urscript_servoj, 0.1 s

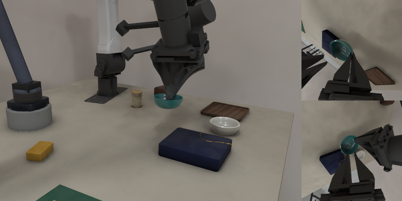R joints 47 22 81 54 81 58, 318 64 128, 16 39 -91, 14 90 41, 15. L joints 25 -4 123 37 77 35, 313 114 76, 27 -38 -89, -7 91 -41, 4. Camera 462 -525 267, -28 91 -30, 95 30 3
servoj([0.8126, 0.3788, 1.4148, 0.9414, 1.4173, 1.0181]) # right
rq_move(204) # right
servoj([0.4293, -0.0782, 2.1463, 0.6474, 1.3371, 0.6108]) # left
rq_move(243) # left

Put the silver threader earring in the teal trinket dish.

servoj([0.7792, 0.2872, 1.5135, 0.9334, 1.3899, 0.9667]) # right
rq_move(97) # right
servoj([0.3469, -0.0739, 2.1369, 0.6660, 1.3270, 0.5961]) # left
rq_move(255) # left
